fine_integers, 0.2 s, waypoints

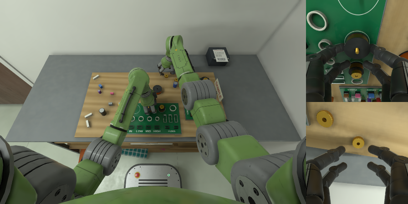R 721 -87 46, 24 6 -97, -24 97 0, 41, tips 18 -29 147, 18 28 146, -18 28 146, -18 -29 147. L 457 6 42, 0 -21 -98, 100 0 0, 39, tips 18 27 147, 18 -28 147, -18 -20 146, -18 20 146. Base. Head 0 60. Camera 101 0 725, 50 0 -87, 0 -100 0
72060,-8661,4648,-3522,28671,414,4093,1842,-2855,14672,1842,2838,14639,-1842,2842,14639,-1842,-2864,14652,45743,631,4230,21128,21070,-2170,3877,1849,2724,14713,1842,-2753,14688,-1842,-2002,14592,-1842,2002,14599,0,0,0,15,10493

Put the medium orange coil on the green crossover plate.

72078,-8658,4634,-3523,28675,403,4099,1842,-2862,14670,1842,2842,14633,-1842,2842,14633,-1842,-2869,14647,45740,630,4193,21133,21075,-2164,2362,1849,1871,14512,1842,-1608,14444,-1842,-1613,14444,-1842,1631,14450,2,0,3,17,10493
